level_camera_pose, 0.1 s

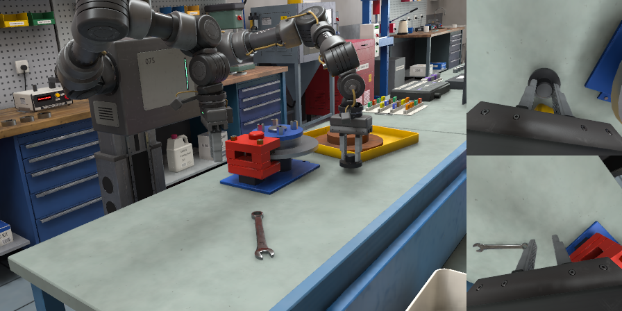R -64 318 1087, 0 100 0, -22 0 98, 32. L 316 414 1299, 0 100 -1, -81 0 59, 31. Base. Camera 459, -2 29 96, 100 7 0
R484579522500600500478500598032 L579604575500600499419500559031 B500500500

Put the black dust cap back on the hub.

L574592576499600500420499559022
